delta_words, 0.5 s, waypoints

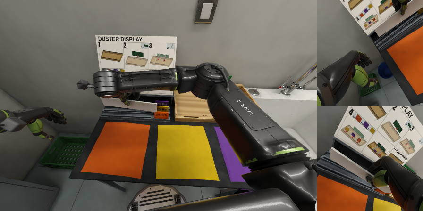R -143 374 372, 1 100 6, 13 -7 99, 2, tips 15 40 124, 21 57 125, 5 57 125, -12 65 122, -27 67 109. L -387 368 220, 0 100 0, -5 0 -100, 50, tips 15 -14 125, 21 -79 125, 4 -79 125, -12 -80 122, -27 -82 109. Base. Head -8 47. Camera 510, 0 73 68, 100 0 0

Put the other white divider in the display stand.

R right 193 down 2 near 6 tipaway 1 cw 22 close 2t499510496i500494498m500495498r500500500l500500500 L right 1 tipaway 0 open 1t500500500i500500500m500501500r500500500l500500500 B500500500
